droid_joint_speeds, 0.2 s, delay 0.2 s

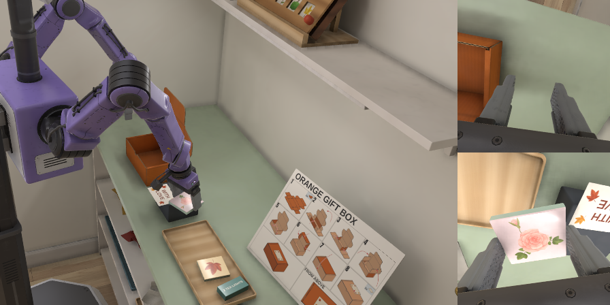R joints 166 36 -17 137 -70 -22 34, 385 -338 926, 25 6 -97, -24 97 0, 79. L joints 148 -11 -2 114 29 -41 -8, 457 225 947, 0 0 -100, 13 99 0, 48. Torso joints 770. Base. Camera -310 -1351 1874, 54 65 -53, 80 -59 9

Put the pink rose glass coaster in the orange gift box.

[-0.35, 0.11, 0.58, -0.11, 0.15, -0.22, -0.45, 0.26, -0.02, 0.02, -0.01, -0.01, 0.00, 0.00, -0.01, 0.49, 0.000, 0.000, 0.000, 0.00]
